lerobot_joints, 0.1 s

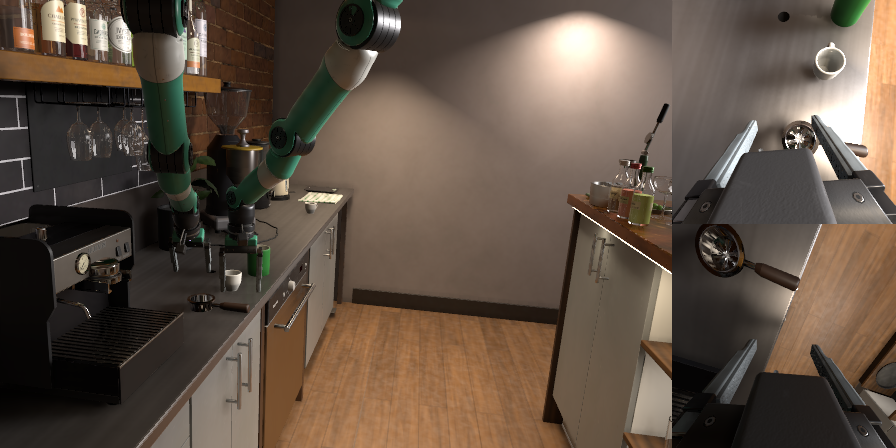R joints -43 34 21 0 -55 43, 270 53 982, 0 0 -100, 0 -100 0, 80. L joints 0 18 43 0 -32 -1, 429 200 984, 48 0 -88, 0 -100 0, 80. Torso joints 625. Base. Camera -1081 -17 1471, 97 -13 -22, -12 -99 5
{"right_j1.pos": -43.1, "right_j2.pos": 33.7, "right_j3.pos": 21.3, "right_j4.pos": -0.1, "right_j5.pos": -55.0, "right_j6.pos": 43.2, "right_grip.pos": 100, "left_j1.pos": 0.1, "left_j2.pos": 17.7, "left_j3.pos": 42.8, "left_j4.pos": 0.5, "left_j5.pos": -31.8, "left_j6.pos": -0.5, "left_grip.pos": 100, "t1.pos": 625.1, "forward.pos": 0.0, "left.pos": 0.0, "turn_left.pos": 0.0}

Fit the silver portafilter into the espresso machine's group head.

{"right_j1.pos": -43.0, "right_j2.pos": 33.7, "right_j3.pos": 21.3, "right_j4.pos": 0.0, "right_j5.pos": -55.0, "right_j6.pos": 43.0, "right_grip.pos": 100, "left_j1.pos": 0.0, "left_j2.pos": 17.7, "left_j3.pos": 42.7, "left_j4.pos": 0.1, "left_j5.pos": -31.8, "left_j6.pos": -0.1, "left_grip.pos": 100, "t1.pos": 625.1, "forward.pos": 27.7, "left.pos": -49.9, "turn_left.pos": 6.1}
